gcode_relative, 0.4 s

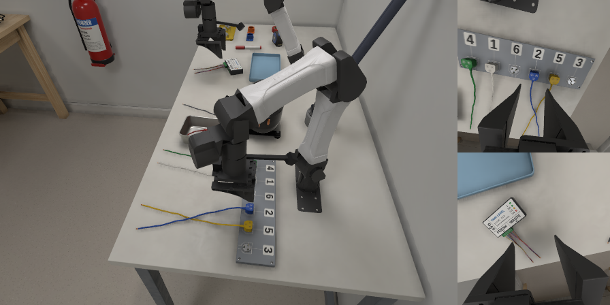R 401 -293 119, -6 3 -100, 6 100 2, 75. L 228 422 104, -2 -1 -100, 0 100 -1, 46. Camera 230 866 700, 9 -69 -72, -99 -12 -1

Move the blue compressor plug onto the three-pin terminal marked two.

T2 G91 G1 X-3.3 Y-2.0 Z1.3 A-0.5 B0.8 C0.0 S46.2
